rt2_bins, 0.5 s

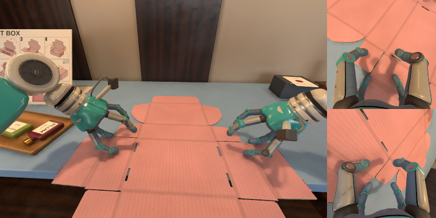R 448 -198 871, 29 51 -81, 94 -1 34, 69, tips 0 -41 123, 41 0 123, 0 41 123, -41 0 123. L 455 127 873, 24 -53 -81, -28 -84 47, 79, tips 0 46 123, 46 0 123, 0 -46 123, -46 0 123. Base. Head 2 31. Camera 165 2 1127, 85 2 -52, 3 -100 0

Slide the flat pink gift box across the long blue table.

0 123 137 145 134 120 125 114 128 128 128 128 128 128 128 128 128 127 128 128 132 128 141 127 128 128 81 128 128 128 128 128 128 128 128 128 128 128 128 128 128 128 128 128
